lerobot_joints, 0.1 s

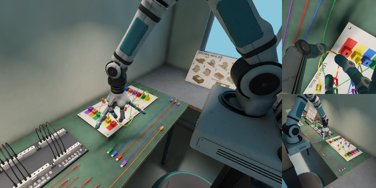R joints -15 34 117 1 31 46, 501 121 890, -3 0 -100, 85 -53 -3, 47, tips 0 -19 147, 111 -36 130, 11 15 147, -33 46 147, -118 -38 124. Torso joints 735. Base. Camera 162 532 1367, 41 -74 -54, -85 -52 7
{"j1.pos": -14.9, "j2.pos": 33.7, "j3.pos": 116.6, "j4.pos": 1.1, "j5.pos": 31.3, "j6.pos": 45.6, "grip.pos": 29, "thumb_x.pos": 0.0, "thumb_y.pos": -18.6, "thumb_z.pos": 147.0, "index_x.pos": 110.7, "index_y.pos": -36.4, "index_z.pos": 129.8, "middle_x.pos": 10.9, "middle_y.pos": 14.6, "middle_z.pos": 146.9, "ring_x.pos": -33.5, "ring_y.pos": 46.0, "ring_z.pos": 146.6, "little_x.pos": -117.7, "little_y.pos": -38.3, "little_z.pos": 124.1, "t1.pos": 735.1, "forward.pos": 0.0, "left.pos": 0.0, "turn_left.pos": 0.0}

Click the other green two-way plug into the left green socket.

{"j1.pos": -20.6, "j2.pos": 37.2, "j3.pos": 114.8, "j4.pos": 1.9, "j5.pos": 29.7, "j6.pos": 43.1, "grip.pos": 29, "thumb_x.pos": 0.0, "thumb_y.pos": -18.6, "thumb_z.pos": 147.0, "index_x.pos": 111.3, "index_y.pos": -36.7, "index_z.pos": 129.1, "middle_x.pos": 10.9, "middle_y.pos": 14.4, "middle_z.pos": 146.9, "ring_x.pos": -32.8, "ring_y.pos": 45.4, "ring_z.pos": 147.0, "little_x.pos": -117.8, "little_y.pos": -38.2, "little_z.pos": 124.1, "t1.pos": 735.1, "forward.pos": 0.0, "left.pos": 0.0, "turn_left.pos": 0.0}
